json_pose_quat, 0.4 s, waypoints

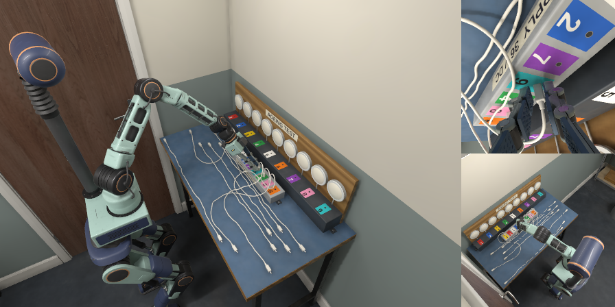R 645 -30 76, 44 -45 -77, 71 70 0, 18. Base. Camera 117 -855 1024, 32 67 -66, 89 -46 -4
{"arm": {"position": [0.645, -0.030, 0.076], "rotation": [0.310, 0.364, 0.869, -0.129], "gripper": 0.018}, "base": [0.000, 0.000, 0.000]}

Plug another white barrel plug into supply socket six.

{"arm": {"position": [0.642, -0.027, 0.081], "rotation": [0.309, 0.364, 0.869, -0.130], "gripper": 0.024}}
